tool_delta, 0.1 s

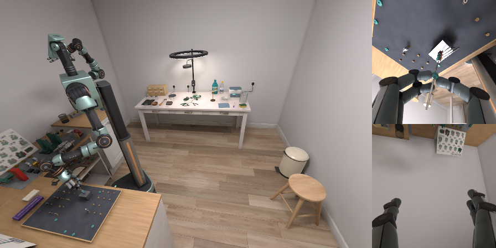R -1127 138 1375, -91 39 -13, 12 -5 -99, 126, tips 0 -75 146, 12 74 147, -12 74 147. L -764 823 610, 41 91 1, -44 19 88, 3, tips 0 12 129, 12 -11 131, -12 -6 129. Base. Camera 1785, -4 54 84, 100 7 0

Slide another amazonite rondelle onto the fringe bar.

R500500500 L507504517504494500497t500498499i500503499m500500500 B500500500
